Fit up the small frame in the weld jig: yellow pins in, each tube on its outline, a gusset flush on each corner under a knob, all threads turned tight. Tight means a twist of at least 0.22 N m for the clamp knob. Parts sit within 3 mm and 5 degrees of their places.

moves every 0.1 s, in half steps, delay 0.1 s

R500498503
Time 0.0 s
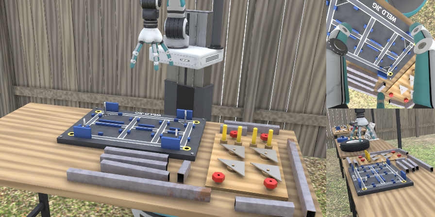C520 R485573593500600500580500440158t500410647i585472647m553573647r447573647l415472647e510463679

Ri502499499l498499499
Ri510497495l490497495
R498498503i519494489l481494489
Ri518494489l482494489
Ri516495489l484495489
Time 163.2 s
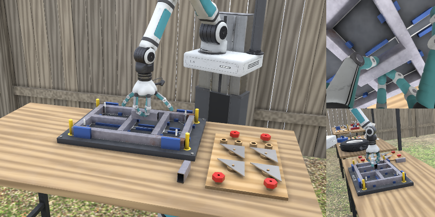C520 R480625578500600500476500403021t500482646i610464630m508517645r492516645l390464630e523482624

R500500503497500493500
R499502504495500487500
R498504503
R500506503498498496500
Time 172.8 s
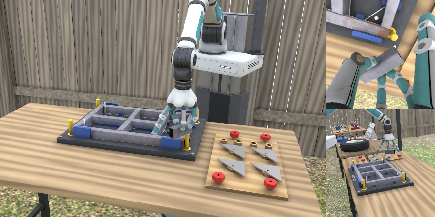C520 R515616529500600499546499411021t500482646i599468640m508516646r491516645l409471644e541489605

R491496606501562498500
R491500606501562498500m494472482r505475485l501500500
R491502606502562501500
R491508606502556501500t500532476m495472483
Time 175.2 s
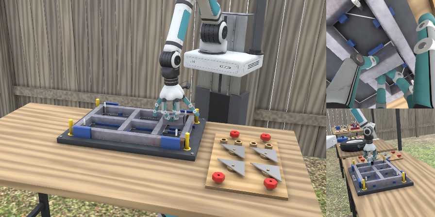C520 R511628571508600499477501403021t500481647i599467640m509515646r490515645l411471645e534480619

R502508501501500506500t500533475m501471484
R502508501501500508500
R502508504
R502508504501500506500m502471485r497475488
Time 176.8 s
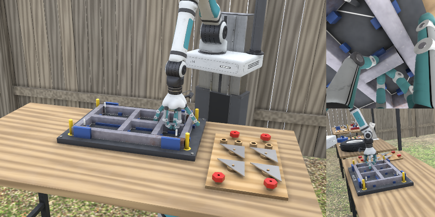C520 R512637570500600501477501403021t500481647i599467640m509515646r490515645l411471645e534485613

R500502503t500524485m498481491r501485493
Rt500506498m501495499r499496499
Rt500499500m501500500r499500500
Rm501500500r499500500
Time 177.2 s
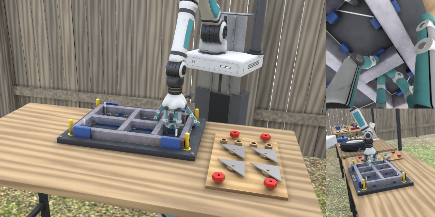C520 R512637570500600501477501403022t500480647i599467640m509516646r490516645l411471645e534485613

R499504504t500500499
R499502504t500500499m502500499r499500499
Rt500497500i501500499m504503500r497503500l498500499
R500494503t500492500i506498495m507507500r493507501l490497495
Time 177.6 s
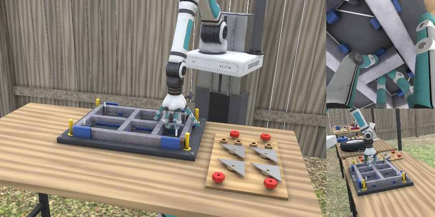C520 R511638570500600501477501403026t500478647i599468640m510517646r490517645l411471645e534485613

R500478503i508498494m509508500r491508501l487496492
R499464502i510497492m505505501r495505501l484495490
R499458502t500499500i508497493m502502501r499501501l486495490
R499462502i506498495l490496492
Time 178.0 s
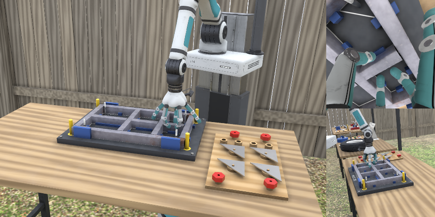C520 R512633570500600500477500403044t500470647i608465634m518524646r482524646l396466636e536481616

R500476503m499499500l494498495
hold
Ri501500499
Rl499500499
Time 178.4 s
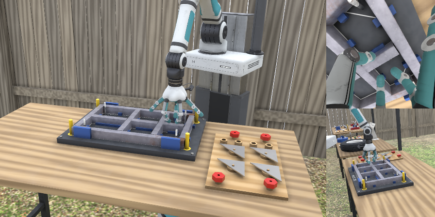C520 R512629570500600500477500403043t500470647i612463630m517524647r483523647l388464630e537480618

hold
hold
Rt500483500i498500501m507509500r494509500l504501503
Ri486505511r493510501l517505512
Ri484505512m507509500r492510501l517505512
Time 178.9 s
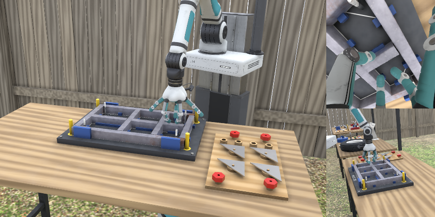C520 R512629570500600501477501403060t500458647i609464632m521529647r479529647l393465633e537480618

Ri483506511m507510500r492511500l517506511
Ri487504507m508511500r492511500l518506509
Ri490503505r492511500l518506508
Ri491503504r492511499l519506507
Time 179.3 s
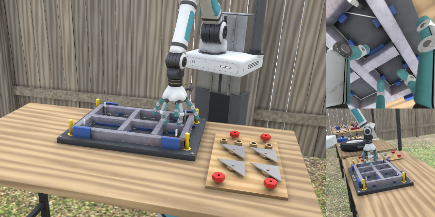C520 R512629570500600501477501403080t500453647i592470643m529539647r471540648l412471645e537480618

Ri492503503r494508499l519506505
Rl517506504
Ri495502501l514504502
Ri495501500l510503500
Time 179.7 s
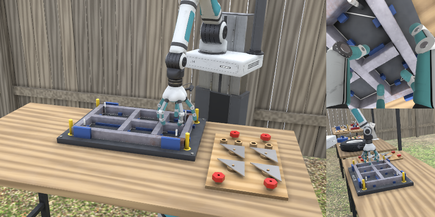C520 R512629570500600501477501403090t500454647i584473646m531542647r464549647l434479652e537480618

Ri495501500l507502499
R503498502i495501500l506502499
R520494492i494502500l506502499
R544492480500504500500i494502500l506502498
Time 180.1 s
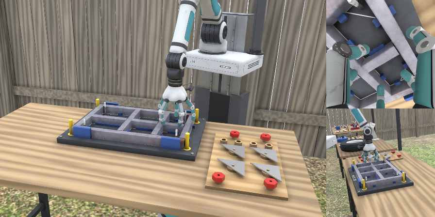C520 R512629570500600501477501403091t500453647i577475647m531542647r464549647l443481651e538479618

R566488469500510500500i494502500l506502498
R581486462500518500500l506502498
R589486458500524500500l506502498
R590486456498528499500l505502498
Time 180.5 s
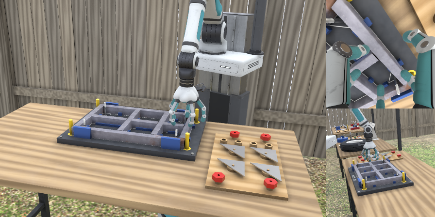C520 R528626562500600501467501406091t500453647i571477647m531542647r464549647l451484649e547479615

R590486456498528499500
R589486458498528499500
R592488457498530499500
R592490457498530499500
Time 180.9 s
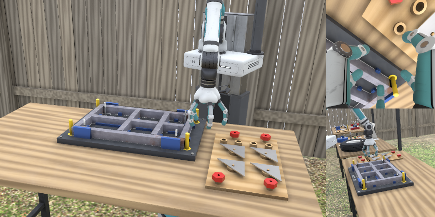C520 R548624552500600500447500415091t500453647i570477647m531542647r464549647l455485647e557479612

R590490456500528500500
R589492458500528500500
R592494457498530499500
R592496457498530499500
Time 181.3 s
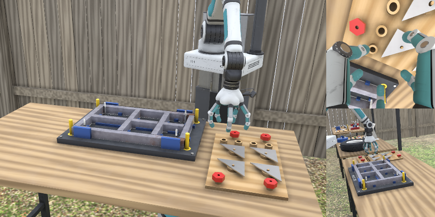C520 R568622541499600501430500429091t500453647i570477647m531542647r464549647l455486647e567483608

R590500456498528499500
R589506458498528499500
R589516458498528499500
R585526460498526499500
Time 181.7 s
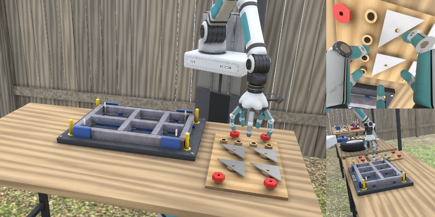C520 R589623531499600500416499446091t500453647i570477647m531542647r464549647l455486647e577490602

R569544468498520499500
R549558479500512497500
R524554490
R506540499
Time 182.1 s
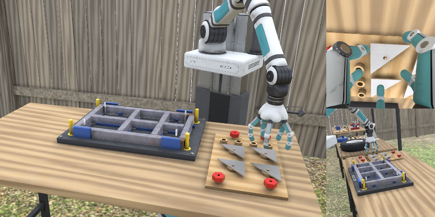C520 R603636524500600501409500458091t500453647i570477647m531542647r464549647l455486647e583501595

R500518503
R500502503
hold
hold
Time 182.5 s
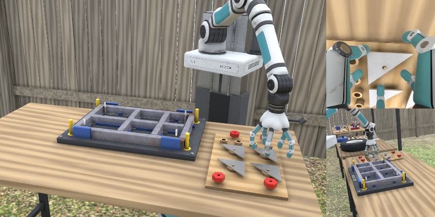C520 R603638524500600500409500458091t500453647i570477647m531542647r464549647l455486647e583503594

R499510502499500502500
R500520503499502502500
R500524503
R499520502
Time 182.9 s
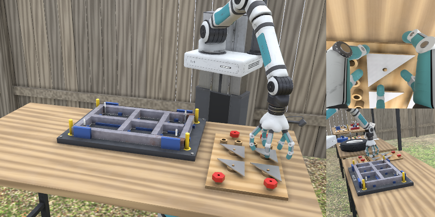C520 R603641524500600500409500458091t500453647i570477647m531542647r464549647l455486647e584505593

R498512503
hold
hold
Rt500510500m495494500r505494500l510503500
hold
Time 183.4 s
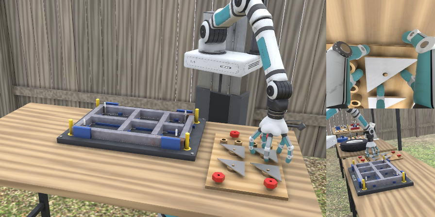C520 R603644524500600500409499458090t500454647i570477647m531542647r464549647l455486647e584507592

Rm496495500
Rt500504499
Rt500505499r502497500l503501499
Rt500506498r502495500l504501499
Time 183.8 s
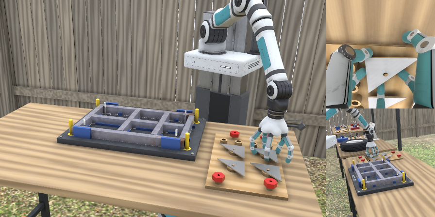C520 R603644524500600500409500458076t500463647i570477647m527537647r469545647l464488647e584507592

Rt500506498r502493500l505502498
Rt500506497r502491499l506502498
Rm500499500r502490499
Rt500506498m500498500r502489498
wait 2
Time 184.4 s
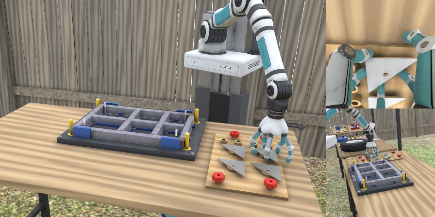C520 R603644524500600500409499458075t500463646i570477647m527537647r469544647l465488646e584507592

R500496503
R502494504
R502490504
R500488503
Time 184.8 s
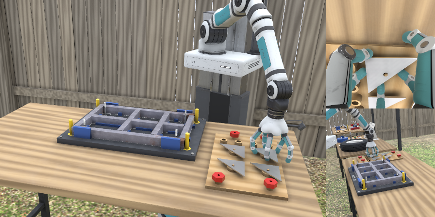C520 R603644524500600500409499458075t500463646i570477647m527536647r469543646l465488646e584506592

hold
hold
hold
R499498502
R500500500
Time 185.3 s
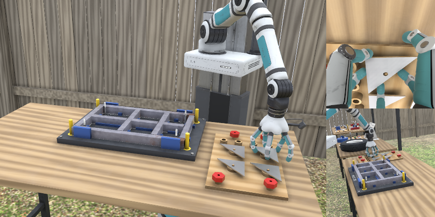C520 R603643524500600500409500458075t500463646i570477647m527536647r469543646l465488646e584506592

R500502503
R500502503
R500500503
hold
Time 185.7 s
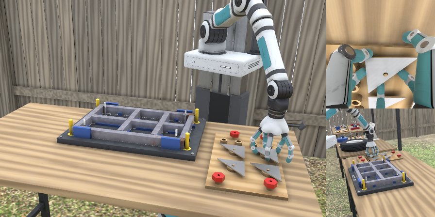C520 R603644524500600500409500458075t500463646i570477647m527536647r469543646l465488646e584507592

hold
Rt500486500m506509500r494509500l488496500
Rt500479499m509512500r491513500
Rt500479499m507510500r489516499l489496500
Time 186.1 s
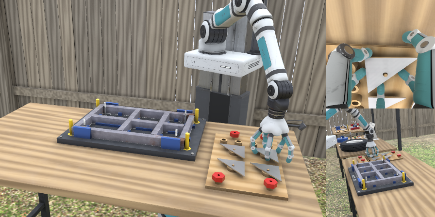C520 R603644524500600500409499458092t500452646i570477647m531542647r465549647l458486647e584507592

Rt500495500m501502500r497505500l495499500
Rt500507501m498497500r502496500l500501500
Rt500510501m497496500r505493501l502501500
Rt500507500r504495500
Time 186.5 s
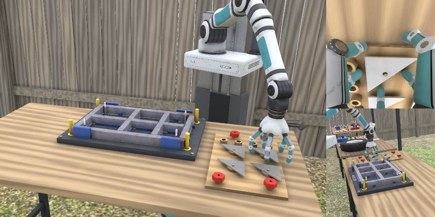C520 R603644524500600500409500458096t500450647i570477647m532544647r463552647l454485646e584507592

Rr502497500
hold
hold
R500500503500498500500
R500500503500496500500
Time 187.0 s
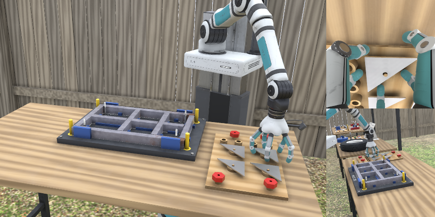C520 R603644524500600500409500458091t500453646i570477647m531543647r464549647l455485647e584507592

hold
hold
Rt500510500m495494499r504494500l510503500
hold
Rt500508500m496495500
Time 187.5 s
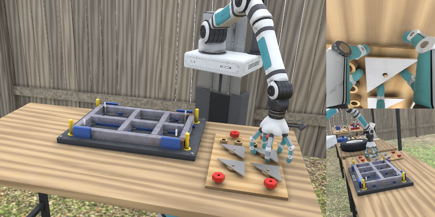C520 R603644524500600500410500457084t500458646i570477647m529540647r466547647l460487647e584507592

Rt500504500
Rt500504500r502497500l503501500
Rt500505500m499498500r503495500l504502500
Rt500506499m498496499r503494499l505502499
Rt500506499m498495499r503492499l505502499
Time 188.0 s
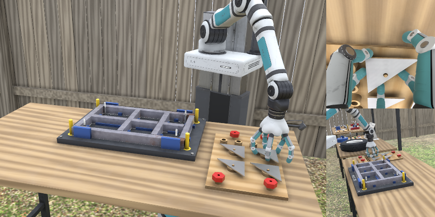C520 R603644524500600500410500457076t500463647i570477647m527537647r469545647l464488647e584507592

Rt500506498m497494498r503491498l506502498
Rr502490498
hold
hold
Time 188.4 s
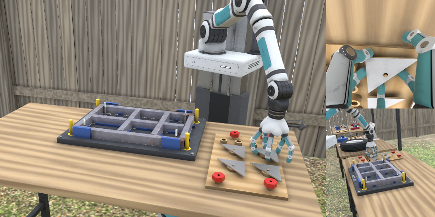C520 R603644524500600500410500457074t500463647i570477647m526536646r470543646l465488647e584507592

R499496504
R499494504
R498490503
R499488502
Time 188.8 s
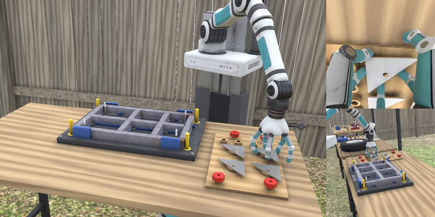C520 R603643524500600500410500457074t500463647i570477647m526536646r469543646l465488647e584506592

hold
hold
hold
R498484503
R493470507500498500500
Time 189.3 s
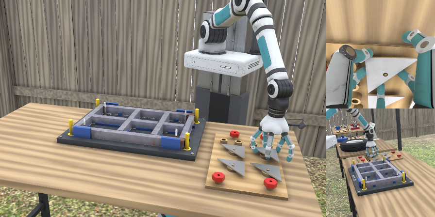C520 R603642524500600500410500457074t500463647i570477647m526536646r469543646l465488647e584505593

R480458515
R464454523500496500500
R441456534500492500500
R425462543500488500500
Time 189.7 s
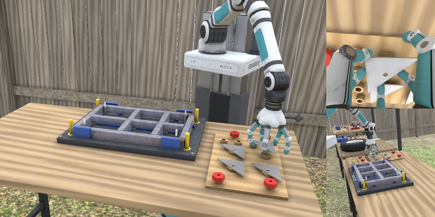C520 R597634528500600500411500454074t500463647i570477647m526536646r470543646l465488647e579496598

R419468548500484500500
R415472550500480500500
R414478552502478501500
R412480551502476501500
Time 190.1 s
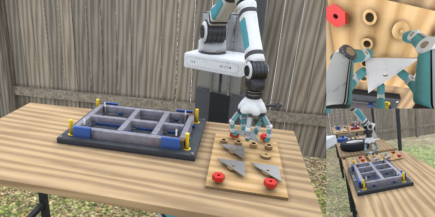C520 R579628538500600500418500443074t500463647i570477647m526536646r469543646l465488647e570486605

R412482551502476501500
R414484552500476500500
R414486552500474500500
R412488551502474501500
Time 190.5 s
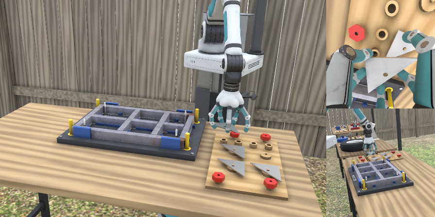C520 R560625549501600500430500428074t500463647i570477647m526536646r469543646l465488647e560480611

R412488551502474501500
R412488551500474503500
R411490552500476503500
R412492551500476500500
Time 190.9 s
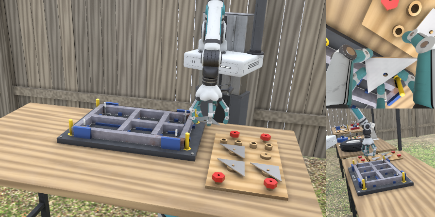C520 R540623560500600500446500416074t500463647i570477647m526536646r470543646l465488647e551476618

R412492551500474500500
R414492552502474501500
R414494552502476501500
R411494552502476501500
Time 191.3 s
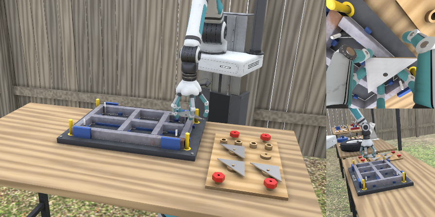C520 R521622571500600501463501407074t500463647i570477647m526536646r469543646l465488647e542474623

R411494552499474502500
R412494551499474502500
R412494551502476501500
R412496551502476501500
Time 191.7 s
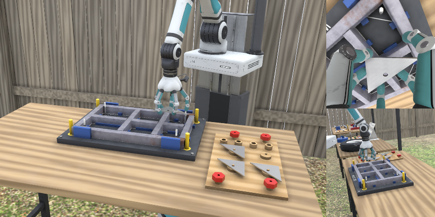C520 R502621582500600500481500402074t500463647i570477647m526536646r470543646l465488647e534474629

R412498551502474501500
R412496551502474501500
R412498551500474500500
R411498552500474500500
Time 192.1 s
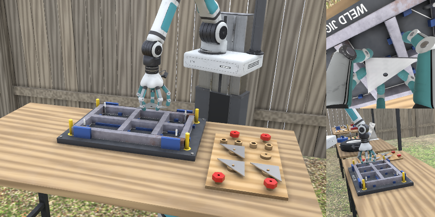C520 R482621593500600501501501400074t500463647i570477647m526536646r470543646l465488647e525476634

R412498551500476503500
R414498552500476503500
R414500552502474501500
R412500551502476501500
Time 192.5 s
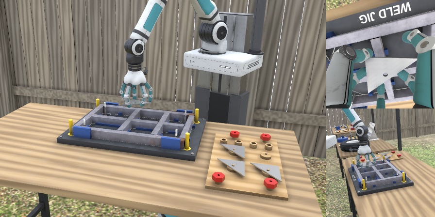C520 R463621604500600501520501402074t500463647i570477647m526536646r470543646l465488647e515479638

R412502551500478500500
R414502549500480500500
R416502549502486501500
R419502548500490503500
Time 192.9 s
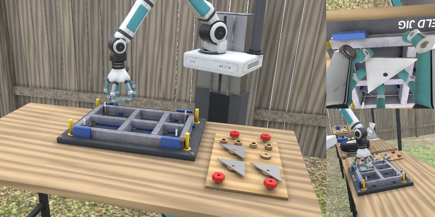C520 R443622615500600502536501407074t500463647i570477647m526536646r470543646l465488647e506485643

R429504541499494502500
R444506534
R465512522
R484514513
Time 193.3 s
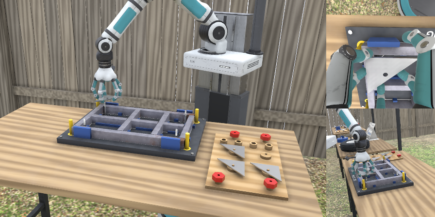C520 R429624624500600501539501408074t500463647i570477647m526536646r470543646l465488647e498491646

R495508504
hold
hold
hold
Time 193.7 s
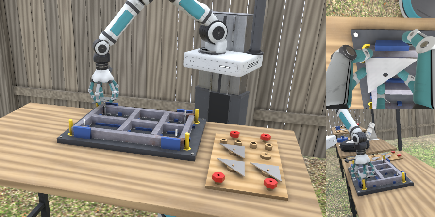C520 R427626624500600502539501408074t500463647i570477647m526536646r470543646l465488647e498493646

hold
hold
R503498500500498500500
R504498498
hold
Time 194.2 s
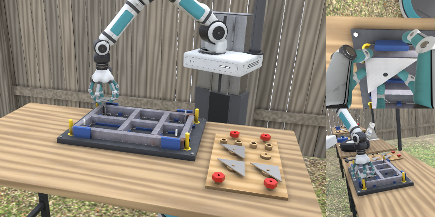C520 R427626624500600502540502408074t500463647i570477647m526536646r470543646l465488647e498493646

hold
hold
R500498503500502500500
R500500503
R500502503
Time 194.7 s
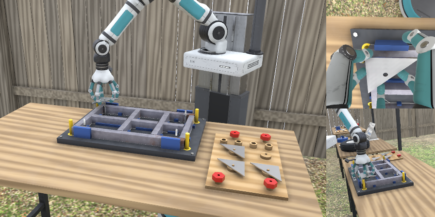C520 R427626624500600502539502408074t500463647i570477647m526536646r470543646l465488647e497493646

R502504501499500502500
R503508502
R503510502
R502510501
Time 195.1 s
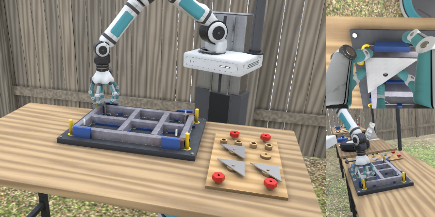C520 R427628624499600501539502408074t500463647i570477647m526536646r470543646l465488647e497494646

R502514501
R503516500
R502514501
R502510501
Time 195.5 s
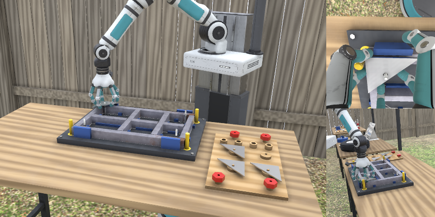C520 R427632624499600501539502408074t500463647i570477647m526536646r470543646l465488647e495496645

R502510501
R503508500
R502506501
hold
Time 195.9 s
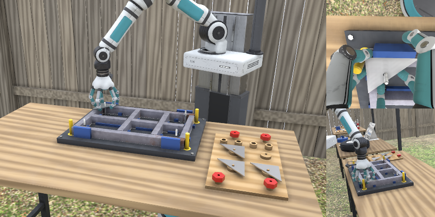C520 R427634624499600501539502408074t500463647i570477647m526536646r470543646l465488647e494497645

hold
Rt500501499m500501501r498500501l500501499
Rt500502498m500502502r497499502l500502499
Rt500489499m506509501r493507501l491498500
Rt500480499m508511499r490511499l488496500
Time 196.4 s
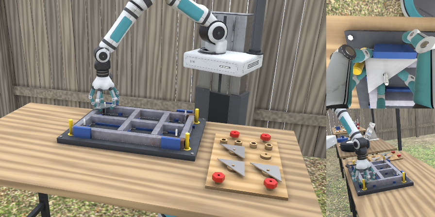C520 R427634624499600501539501408077t500462646i570477647m527538647r469545647l464488647e494497645

Rt500480499m506507498r490511498l487495500
Rt500496501m501501499r491509497l496498500
Rt500506501m499497500r495504497l502500500
Rt500508501m498497500r500497498l505501500
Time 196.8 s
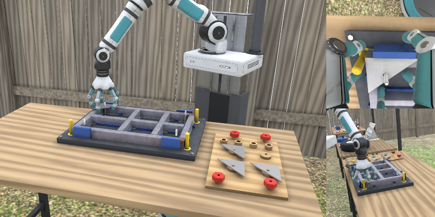C520 R427634624499600501539501408104t500445647i570477647m533545646r460556645l453484647e494497645

Rt500505500r506490499
Rr506491500
hold
hold
